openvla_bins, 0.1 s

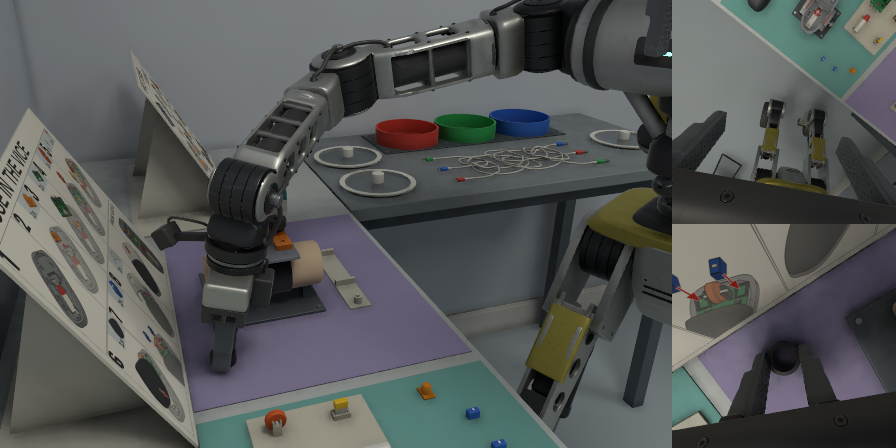R -133 152 737, -17 90 41, 1 -41 91, 30. L 286 -123 427, 1 91 41, -67 -30 68, 110. Base. Camera 454, -1 -91 -41

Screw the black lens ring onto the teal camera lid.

128 125 127 128 128 128 0 128 128 128 128 128 128 255 128 128 128
